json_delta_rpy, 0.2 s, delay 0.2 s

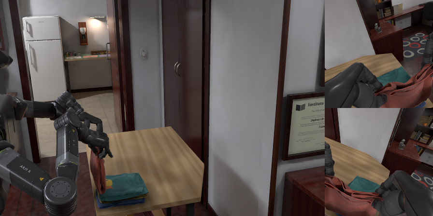R 402 -67 259, 5 37 -93, 100 0 5, 0, tips 16 35 125, 22 50 126, 2 47 125, -12 47 121, -28 88 110. L 402 75 257, 5 -37 -93, -100 0 -5, 2, tips 16 -29 124, 20 -46 124, 4 -46 125, -12 -47 121, -28 -58 109. Base. Camera 305 -1362 834, 26 92 -30, 96 -28 -3

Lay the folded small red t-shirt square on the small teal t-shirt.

{"right": {"position": {"x": 11.5, "y": 0.0, "z": -6.8}, "rotation": {"roll": 0.0, "pitch": 3.5, "yaw": 0.0}}, "left": {"position": {"x": 11.4, "y": 0.0, "z": -6.1}, "rotation": {"roll": 0.1, "pitch": 3.5, "yaw": 0.0}, "grip": 0.00}}
